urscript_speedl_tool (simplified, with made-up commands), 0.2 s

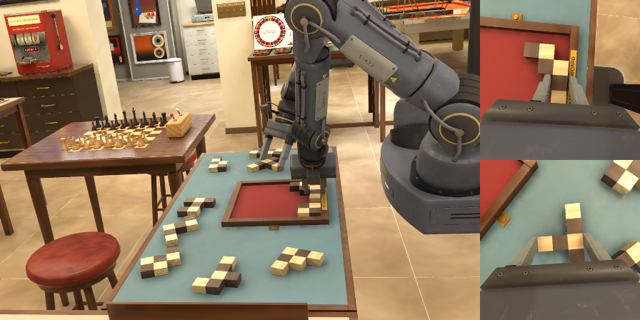R 49 522 1450, -40 87 -28, -58 0 82, 83. L 146 517 1182, 8 86 50, 99 0 -15, 33. Base. Camera 550, -3 33 94, 99 10 0

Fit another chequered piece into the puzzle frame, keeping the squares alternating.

right: speedl(in_tool([0.005, 0.000, -0.009, 0.01, 0.00, 0.01]), a=5)
right: rq_move(86)
left: speedl(in_tool([0.007, 0.000, -0.009, 0.00, 0.00, 0.00]), a=5)
left: rq_move(160)
set_base([0.000, 0.000, 0.00])
